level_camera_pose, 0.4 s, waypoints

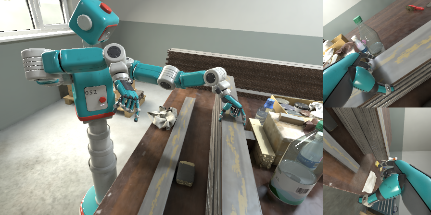R -85 251 403, -23 90 -37, 82 -3 -57, 47, tips 10 -8 80, 11 70 80, 4 29 49, -7 27 44, -14 26 39. L 251 309 488, -12 90 -41, -96 -1 28, 43, tips 9 3 81, 12 -70 80, 5 -29 42, -7 -29 37, -15 -28 33. Camera 534, 3 48 88, 100 -6 0
R479563351477590463582497443047t500500500i500500500m500500500r500500500l500500500 L563577372488590459404499528043t500500500i500500500m500500500r500500500l500500500

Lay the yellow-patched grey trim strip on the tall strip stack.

Rm500500499r500500499 L563577372488590459404499527027t501480498i501532499
